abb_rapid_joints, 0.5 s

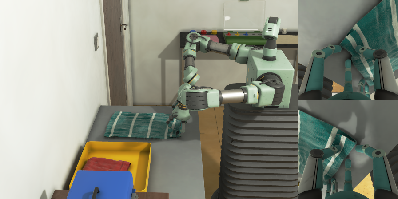R joints 101 23 -118 119 -128 80 83, 451 -90 824, 21 -2 -98, -97 13 -21, 43, tips 0 -29 147, 25 15 146, -26 15 146. L joints 96 26 -111 114 -129 82 62, 474 84 824, 21 -3 -98, 97 -11 21, 42, tips 0 30 147, 25 -14 147, -25 -14 147. Torso joints 299. Base. Camera 445 1838 1891, 9 -89 -45, -100 -8 -2
T_ROB_R: MoveAbsJ [101.2,23.4,-117.7,118.9,-127.8,79.7,83.4], vmax, fine, tool0;
T_ROB_R: g_MoveTo 43.1;
T_ROB_R: Set_thumb [0.0,-29.1,146.6];
T_ROB_R: Set_index [25.4,15.2,146.3];
T_ROB_R: Set_middle [-25.9,14.9,146.4];
T_ROB_L: MoveAbsJ [96.2,25.8,-111.2,114.3,-129.2,82.2,62.3], vmax, fine, tool0;
T_ROB_L: g_MoveTo 42.4;
T_ROB_L: Set_thumb [0.0,29.6,146.5];
T_ROB_L: Set_index [25.3,-14.2,146.9];
T_ROB_L: Set_middle [-25.3,-14.3,146.6];
Set_torso [299.0];
Set_base [0.0,0.0,0.0];

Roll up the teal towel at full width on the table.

T_ROB_R: MoveAbsJ [100.9,23.4,-117.8,118.6,-127.9,79.5,83.3], vmax, fine, tool0;
T_ROB_R: g_MoveTo 43.2;
T_ROB_R: Set_thumb [0.0,-29.5,146.5];
T_ROB_R: Set_index [25.7,14.8,146.3];
T_ROB_R: Set_middle [-25.4,14.8,146.4];
T_ROB_L: MoveAbsJ [95.9,25.8,-111.3,114.4,-129.5,82.2,62.4], vmax, fine, tool0;
T_ROB_L: g_MoveTo 43.1;
T_ROB_L: Set_thumb [0.0,29.9,146.6];
T_ROB_L: Set_index [25.8,-14.4,147.0];
T_ROB_L: Set_middle [-25.7,-14.4,147.1];
